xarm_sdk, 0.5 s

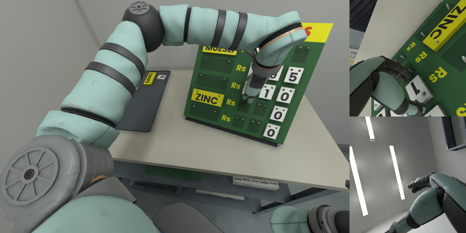R 289 -113 315, 15 44 89, 5 -90 44, 81, tips 13 -10 103, 18 89 104, 3 90 105. L 583 112 163, 75 16 -64, 63 15 76, 53, tips 12 -6 105, 18 -71 105, 3 -72 106. Base. Head 39 42. Camera 141 53 482, 46 47 -75, 62 -78 -10
right.set_servo_cartesian([289.1, -113.1, 315.2, 26.4, -8.8, 178.8])
right.set_gripper_position(850)
right.move_thumb(12.6, -10.4, 103.3)
right.move_index(17.8, 89.1, 104.3)
right.move_middle(3.4, 89.7, 105.3)
left.set_servo_cartesian([583.3, 112.1, 163.1, 130.1, 0.7, 102.5])
left.set_gripper_position(554)
left.move_thumb(11.8, -6.3, 104.5)
left.move_index(17.7, -71.0, 105.2)
left.move_middle(2.9, -71.8, 105.6)
base.move(0.0, 0.0, 0.0)
head.move(39.0, 42.0)

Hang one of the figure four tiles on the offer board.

right.set_servo_cartesian([288.8, -113.5, 315.3, 26.4, -8.8, 178.8])
right.move_thumb(12.6, -10.3, 103.3)
right.move_index(17.8, 89.0, 104.3)
right.move_middle(3.4, 89.6, 105.3)
left.set_servo_cartesian([538.0, 156.0, 186.1, 133.8, 0.3, 94.6])
left.set_gripper_position(556)
left.move_thumb(12.8, -6.4, 104.5)
left.move_middle(2.9, -72.2, 105.7)
